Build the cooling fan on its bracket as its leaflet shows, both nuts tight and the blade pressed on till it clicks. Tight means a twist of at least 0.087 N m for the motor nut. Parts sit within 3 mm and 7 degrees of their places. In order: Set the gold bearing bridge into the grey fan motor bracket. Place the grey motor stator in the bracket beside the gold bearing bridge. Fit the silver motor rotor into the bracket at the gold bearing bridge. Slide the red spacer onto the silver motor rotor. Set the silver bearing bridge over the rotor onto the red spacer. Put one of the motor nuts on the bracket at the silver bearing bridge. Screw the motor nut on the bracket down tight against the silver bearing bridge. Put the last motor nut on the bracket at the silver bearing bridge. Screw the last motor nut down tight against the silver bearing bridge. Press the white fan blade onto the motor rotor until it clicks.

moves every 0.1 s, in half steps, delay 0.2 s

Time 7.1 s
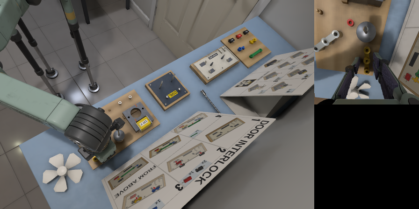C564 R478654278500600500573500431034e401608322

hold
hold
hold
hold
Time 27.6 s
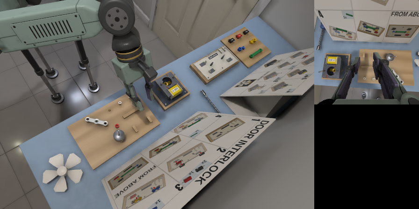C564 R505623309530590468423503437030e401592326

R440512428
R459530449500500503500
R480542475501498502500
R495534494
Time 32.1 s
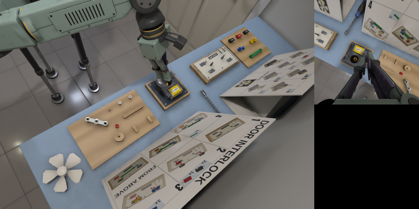C564 R524621335537591480455499411004e417591328

R510542515502492499500
R501532502502496499500
R500520500
R500508500
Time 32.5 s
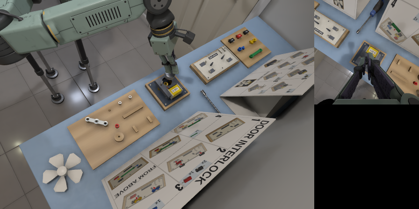C564 R531628344539591485465500406004e422594329

hold
hold
hold
hold
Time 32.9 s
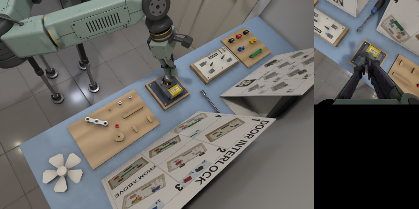C564 R531631344539591485465500406004e422596328

R502508499502500506500
R504518499506500513500
R507522499507500518500
R506518498505500519500
R503514497504500515500
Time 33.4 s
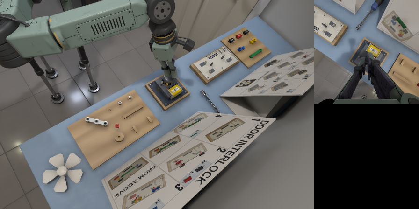C564 R531633344534593488465500406004e424596329

R502510499
R502506499
R504502499
R503502500499500496500
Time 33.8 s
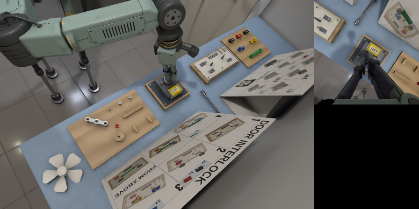C564 R532636343526596490466500406004e430597331

R498504501497500493500
R493506503494500487500
R491506505495500484500
R494502502498500488500
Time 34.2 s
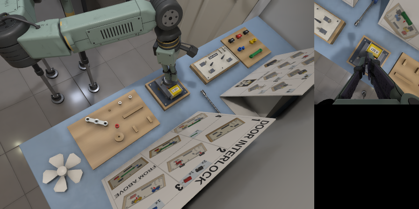C564 R532637344530595489465499406004e429597330

hold
hold
hold
R497506500496500495500e493510495
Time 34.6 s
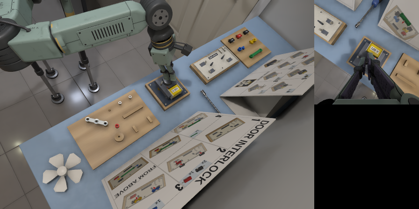C564 R531638344536592487465501406004e424599328

R496512501495500491500
R496512501
R498510501
R500506500
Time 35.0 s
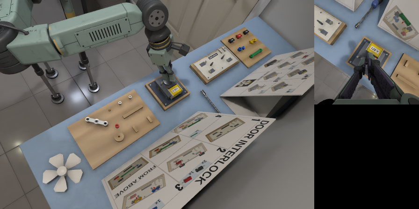C564 R531639344539591485466500406004e422600327

hold
hold
R500502500500500500516
hold
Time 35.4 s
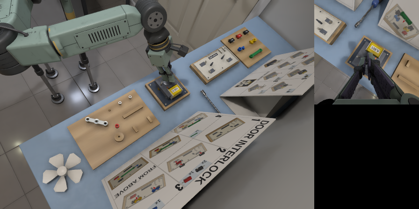C564 R531640344540591485466500406004e421601327

R500500500
hold
hold
hold
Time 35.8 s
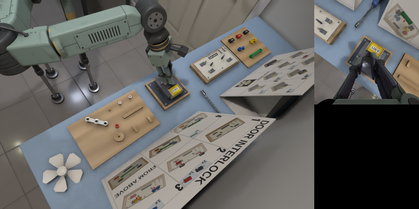C564 R531640344540591486466500406021e421601327

hold
hold
R499484498
R499468498500502500507
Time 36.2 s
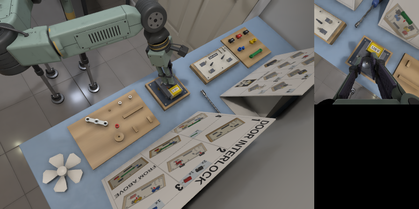C564 R531640344540591486466500406021e422601327

R497450497501506502500
R493442495505510503500
R478448479511520504500
R462464462515530506500
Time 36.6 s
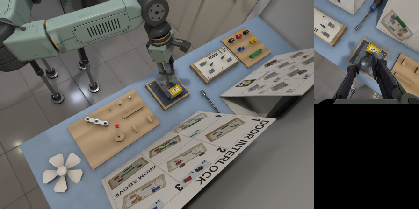C564 R530633344539591485463501407029e422598327

R445482444515538506500
R436496436512538506500
R431506430508538504500
R435510432508538504500
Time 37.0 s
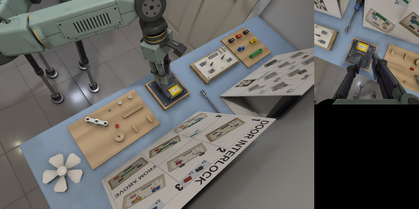C564 R521626335532594486443508418029e418594328

R435514432509538505500
R435516434512538508500
R437520438513536510500e469512494
R440520441516534510500
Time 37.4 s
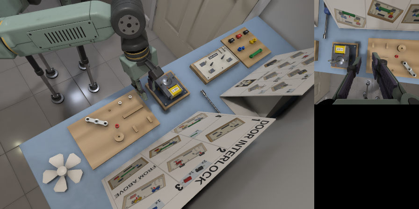C564 R508629320525596485423510437029e406594325

R444524443516534513500
R446526446515534516500
R451536452517534517500
R458542457514532517500
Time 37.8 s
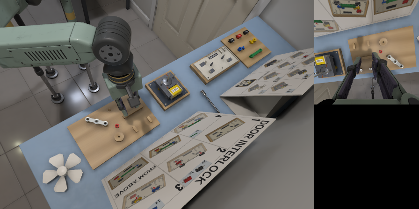C564 R495633308514599491409509460029e400596324

R473546476511526514500
R487542490507518512500
R497532497503510507500
R500520500
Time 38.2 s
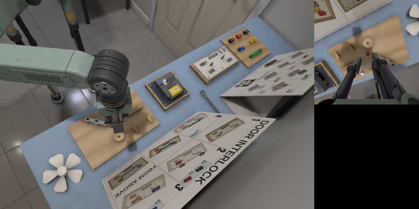C564 R488642301502600499402502480029e401599324

hold
hold
hold
hold
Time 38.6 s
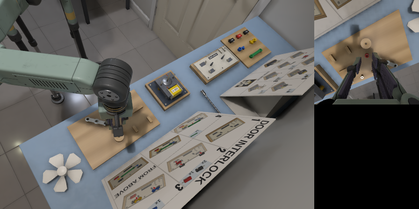C564 R488645301500600500401500483029e402601323

hold
R500518497500500500496
R500534497
R499540498
R498532501
R500522500
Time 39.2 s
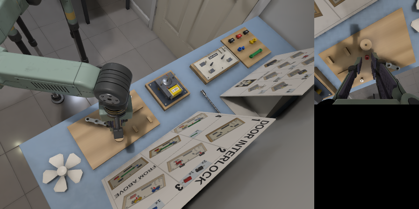C564 R488650300500600500401500483025e402602323

R500514500
R500508500
hold
hold
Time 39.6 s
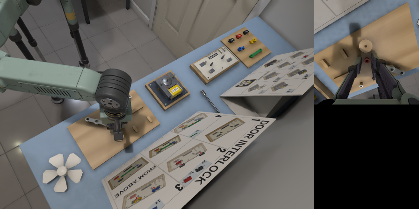C564 R488654300500600500401500483025e401605322

R500498500500500500475
hold
hold
hold
hold
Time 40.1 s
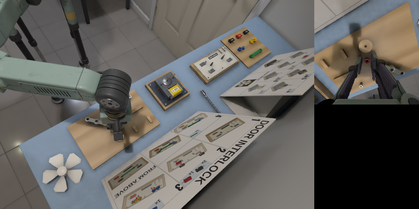C564 R488654300500600500401500483020e401605322

hold
hold
hold
hold
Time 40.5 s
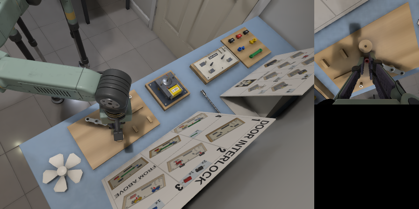C564 R488654300500600500401500483011e401605322

hold
R500490500
R503474503499498498500
R516452513493488495500
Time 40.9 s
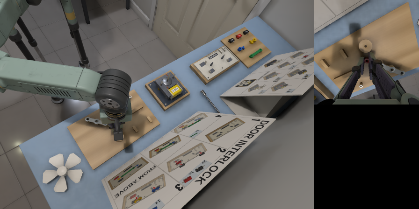C564 R488654300500600500401500483010e401605322

R530438527487476490500
R546434545484470487500
R558438556484470487500
R564444561484470487500
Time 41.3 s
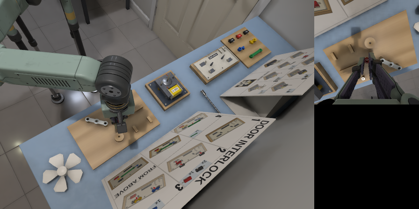C564 R491646303503600495403502475010e401600323

R567450564486470486500e532484508
R567454564490470490500
R569456567495470497500
R568458569502470506500
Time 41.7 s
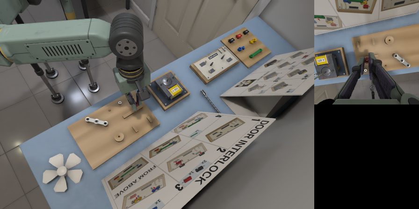C564 R503633316515598486411507454010e406595325

R568460569507470512500
R569464570511470517500
R566472570509472518500
R558490563509470518500
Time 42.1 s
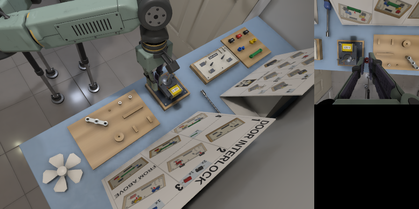C564 R517624330515598490424505436010e422590330

R546512548507472518500
R526530526504480512500
R510538510502490506500
R500530500
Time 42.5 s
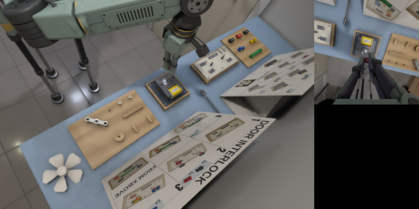C564 R530622343502600499439500421010e442589340

R499518498
R500508500
hold
hold
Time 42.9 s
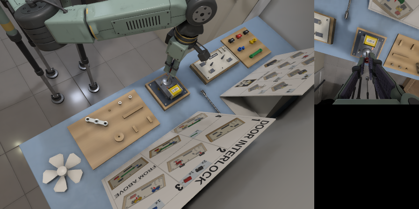C564 R531628344500600500442500418010e444592340

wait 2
R500508500
R500514500
R500514500
R500512500
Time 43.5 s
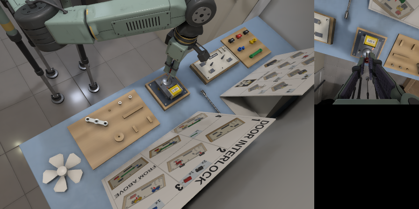C564 R531629344500600500442500418010e444592340

R500510500
R500510500
R500506500
hold
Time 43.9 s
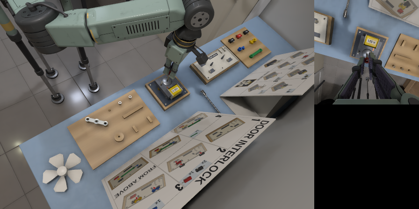C564 R531632344500600500442500418010e444594339

hold
R500520500
R500538500
R500548500
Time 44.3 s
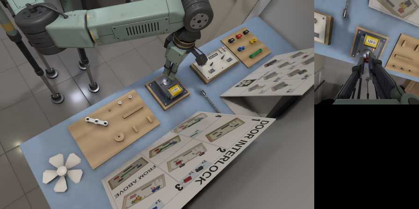C564 R531633344500600500442500418010e444594339

R499546498
R500536500
R500520500
hold
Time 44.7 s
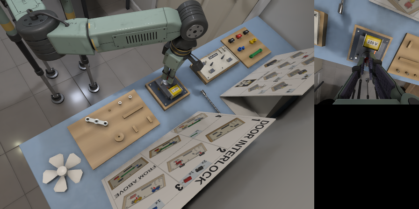C564 R531641344500600500442500418010e443598337

R500502500
hold
hold
R502500499500500500512
hold
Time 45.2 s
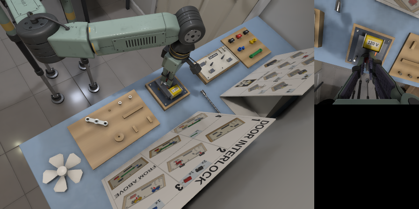C564 R531644344500600500442500418010e442599337

R500500500
hold
hold
hold
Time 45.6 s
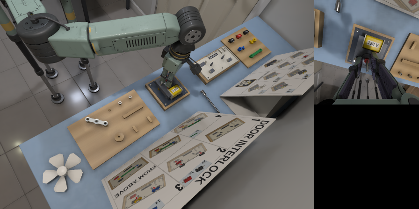C564 R531644344500600500442500418022e443599337

R500486500
R500468500
R500448500
R499438498499502498540
R491442495495512494540
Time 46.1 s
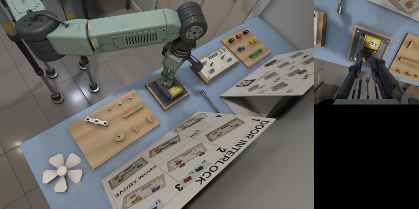C564 R531640344500600500442500418022e443598337

R479456486488522489540
R462470472483530485540e437480473
R447482463483532483540
R439490459488532482540
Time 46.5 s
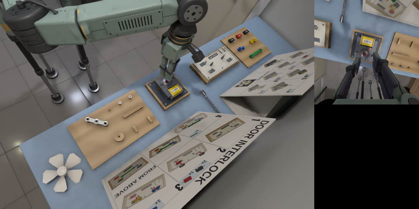C564 R528629342505600494434499425037e439591338

R434496456491532482540
R434502456491530482534
R431506453492532481500
R432506454495532481500
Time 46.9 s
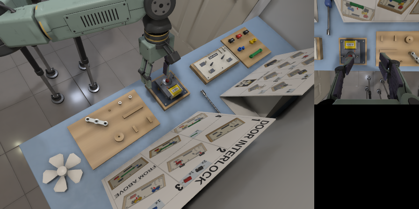C564 R515627333516597482418503443072e421589330

R430508454496532485500
R427512454499532496500
R426512452502534506500e453502499
R428514452502536512500
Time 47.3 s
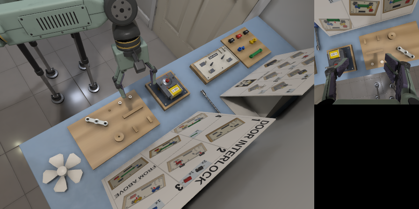C564 R500628324523594473408512463093e401589327

R428516452497538512500
R426520452493538511500
R427524454492538509500
R433532459491536508500
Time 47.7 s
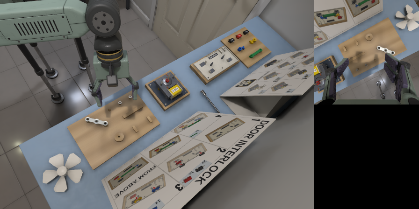C564 R485632313509594468401505489093e392589327

R442538462488534507500
R463542476489528506500
R480542488491520505500
R495534497494510502500
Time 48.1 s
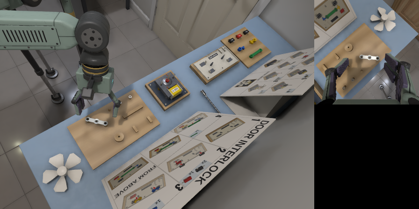C564 R472639305496592461401501513093e385588328

R500522500
hold
R500502500
hold
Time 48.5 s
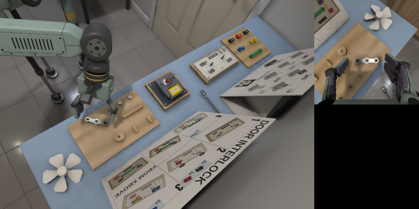C564 R471645304492591458402500520093e385589327

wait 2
R500516500
R500534500
R500538500
R501532502
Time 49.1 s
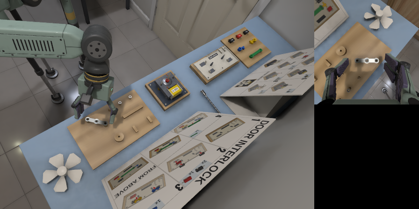C564 R471647304492591458402500520092e385589327

R500522500
R500514500
hold
R500502500
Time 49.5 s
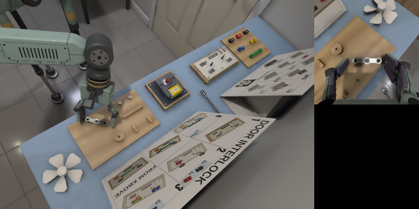C564 R471653304492591458402500520093e386592326

R500500500500500500460
R500500500500500500460
R500500500500500500460
R500500500500500500460
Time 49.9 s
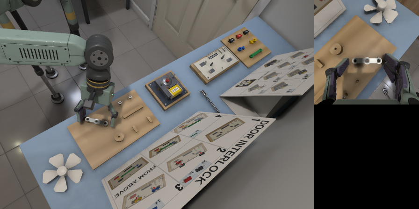C564 R471654304492591458402500520089e386593326

R500500500500500500460
R500502500500500500490
R500502500500500500490
R500502500500500500490
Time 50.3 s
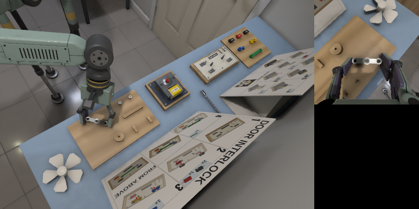C564 R471653304492591458402500520074e386593326

hold
hold
hold
hold
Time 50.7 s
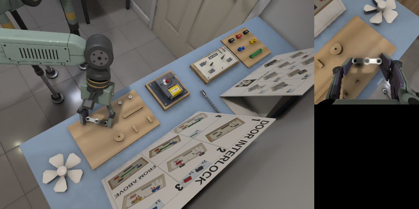C564 R471653304492590458402500520073e386592326

R500488500
R501470502502498499500
R518448513504486492500
R540434527506472485500e490496503
R561436541506466482500
R576446550506466482500
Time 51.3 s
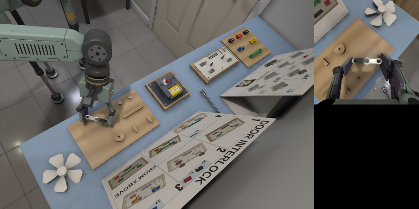C564 R472648305495591459401502516073e385591327

R586450556505464483500
R590454561505464483500
R590458561503466488500
R591460563499466493500
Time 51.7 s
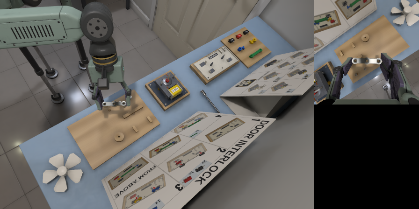C564 R487635315516592465401514491073e388590326

R591462563494466502500
R590466561492470509500e602482515
R591470563490470513500e619500517
R591476563488472514500e617504524
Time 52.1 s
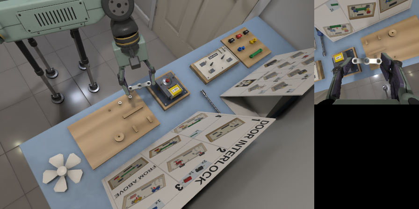C564 R506627328528591470407518468073e402588327

R583490559486472511500
R573506552486472508500
R545526531489478506500
R519540511494488502500
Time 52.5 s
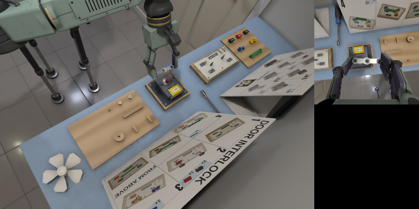C564 R524622341525592469415505448073e425587333

R503536500
R499520498500498500500
R498508501
hold
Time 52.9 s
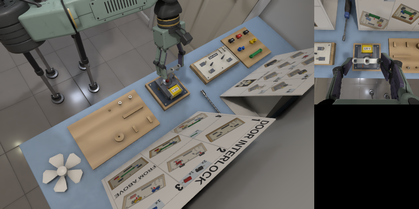C564 R530629345526590466421500439073e431589334

hold
R499500498
hold
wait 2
R500508500
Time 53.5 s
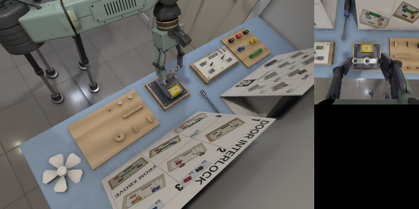C564 R530630345526591467421500439073e431590334

R501514502500502500500
R501516502
R500512500
R500510500
R500510500
